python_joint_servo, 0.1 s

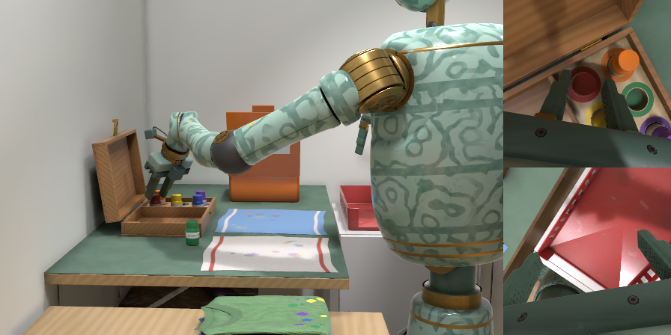R joints 60 63 -49 134 113 -123 105, 402 -275 155, 25 0 -97, -1 -100 0, 110. L joints 62 27 -46 67 60 -83 50, 693 267 62, 53 2 -85, 0 -100 -2, 36. Torso joints 340. Base. Camera -691 1351 399, 69 -71 -15, -72 -69 0
right.servo_j([1.044, 1.107, -0.847, 2.342, 1.977, -2.154, 1.827])
right.gripper.move(0.110)
left.servo_j([1.086, 0.466, -0.809, 1.167, 1.050, -1.454, 0.880])
left.gripper.move(0.036)
torso.move(0.340)
base.move(0.000, 0.000, 0.000)

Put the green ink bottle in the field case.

left.servo_j([1.097, 0.471, -0.802, 1.184, 1.068, -1.486, 0.891])
